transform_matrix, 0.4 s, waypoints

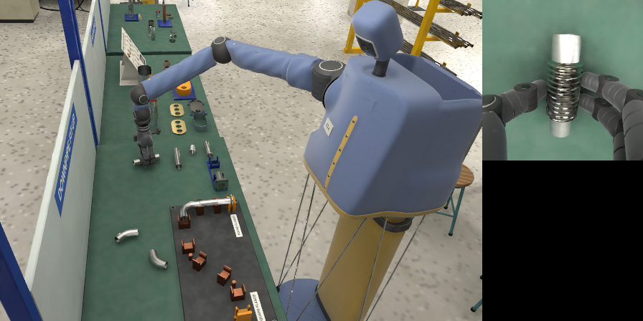R 749 -663 27, 0 0 -100, -22 98 0, 37, tips 0 -29 175, 15 30 177, -15 30 177. Base. Camera 838 941 1240, -28 -75 -60, -95 29 8
matrix: -0.976 -0.220 0.000 0.749 -0.220 0.976 0.000 -0.663 0.000 0.000 -1.000 0.027; gripper: 0.037; thumb: 0.000 -0.029 0.175; index: 0.015 0.030 0.177; middle: -0.015 0.030 0.177
base: 0.000 0.000 0.000

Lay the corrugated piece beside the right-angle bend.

matrix: -0.975 -0.224 0.003 0.749 -0.224 0.974 -0.005 -0.663 -0.002 -0.006 -1.000 0.052; gripper: 0.022; thumb: 0.000 -0.010 0.169; index: 0.015 0.014 0.173; middle: -0.015 0.014 0.173
base: 0.000 0.000 0.001
